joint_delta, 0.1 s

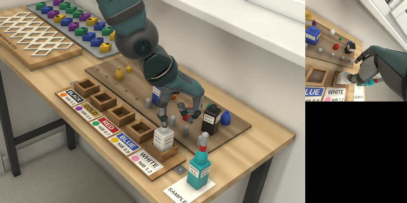R joints 14 53 102 -10 1, 626 -126 96, -4 2 -100, 97 -25 -4, 28, tips 14 17 124, 15 76 125, 6 44 74. Torso joints 758. Camera 208 -632 606, 46 67 -58, 84 -53 6

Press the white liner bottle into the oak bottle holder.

R500504515467495497t502502502i500500500m500500500 T499
